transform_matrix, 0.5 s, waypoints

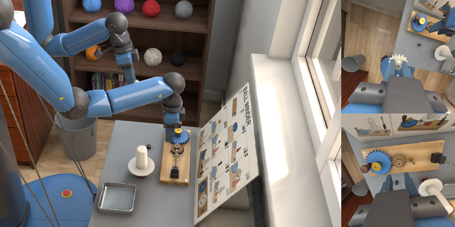R 531 -29 92, 0 0 -100, 0 -100 0, 34. L 387 127 208, 22 -6 -97, -1 -100 6, 21. Base. Camera 466 -1114 1124, 4 76 -65, 100 -1 6
right matrix: 1.000 -0.001 0.000 0.531 -0.001 -1.000 0.003 -0.029 0.000 -0.003 -1.000 0.092; gripper: 0.034
left matrix: 0.976 -0.009 0.218 0.387 0.006 -0.998 -0.064 0.127 0.218 0.064 -0.974 0.208; gripper: 0.021
base: 0.000 0.000 0.000

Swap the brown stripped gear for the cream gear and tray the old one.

right matrix: 1.000 -0.002 0.004 0.561 -0.002 -1.000 0.002 -0.038 0.004 -0.002 -1.000 0.066
left matrix: 0.976 -0.009 0.218 0.387 0.005 -0.998 -0.065 0.127 0.218 0.064 -0.974 0.208; gripper: 0.000
